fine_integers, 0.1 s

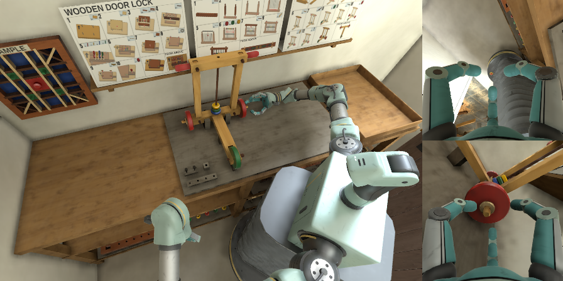R 499 -472 899, 67 74 -2, 65 -57 50, 69, tips 0 -40 142, 38 22 144, -38 22 144. L 425 308 989, 0 1 -100, 71 -71 -1, 44, tips 0 30 133, 26 -15 133, -26 -15 133. Base. Camera 272 380 1780, 27 -49 -83, -86 -51 2
49923,-47196,89932,-16262,-13213,-20361,6856,0,-3969,14172,3753,2205,14437,-3777,2183,14442,42522,30779,98870,-28940,-11986,-41,4434,0,2984,13257,2618,-1522,13287,-2633,-1516,13314,0,0,0

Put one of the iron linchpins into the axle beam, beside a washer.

49518,-47605,91568,-16236,-13217,-20353,11540,0,-6669,14672,5953,3505,14637,-5977,3483,14642,42542,30820,98853,-28943,-11990,-33,4427,0,3050,13254,2695,-1584,13310,-2701,-1576,13339,-2,-24,5
